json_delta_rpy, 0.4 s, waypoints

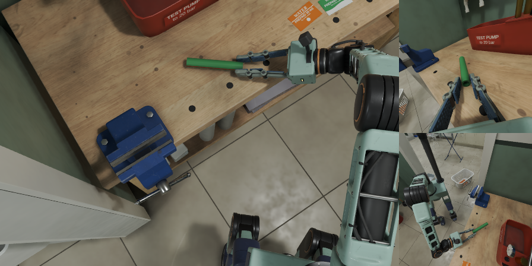R 552 257 881, -8 93 -36, 100 9 0, 27. Camera 109 278 1813, 25 6 -97, 21 -98 -1

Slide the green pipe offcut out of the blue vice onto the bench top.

{"arm": {"position": {"x": 0.1, "y": -0.5, "z": 1.6}, "grip": 0.34}}
